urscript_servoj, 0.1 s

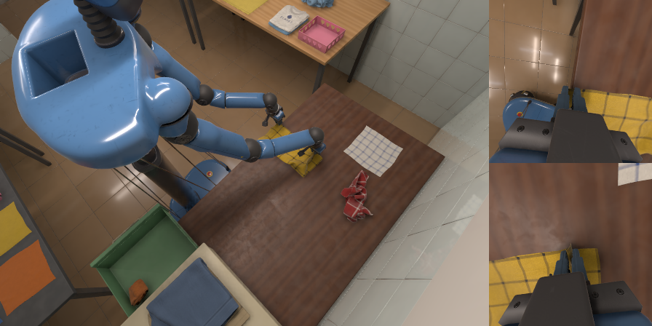R joints 9 28 55 6 -69 -26, 637 -280 30, 23 7 -97, 28 -96 0, 10. L joints -28 24 61 -6 -70 45, 571 -23 27, 26 -4 -97, 26 -96 10, 10. Torso joints 746. Base. Camera 99 -695 1232, 13 41 -90, 88 -47 -8
servoj([0.1548, 0.4824, 0.9525, 0.1079, -1.2119, -0.4610]) # right
rq_move(227) # right
servoj([-0.4904, 0.4106, 1.0566, -0.0970, -1.2201, 0.7847]) # left
rq_move(227) # left
set_torso([0.746])
set_base([0.000, 0.000, 0.0000])

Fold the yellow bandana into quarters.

servoj([0.1669, 0.4942, 0.9275, 0.1115, -1.2009, -0.4758]) # right
rq_move(184) # right
servoj([-0.4853, 0.4022, 1.0707, -0.0953, -1.2256, 0.7787]) # left
rq_move(184) # left
set_base([0.000, 0.000, 0.0001])
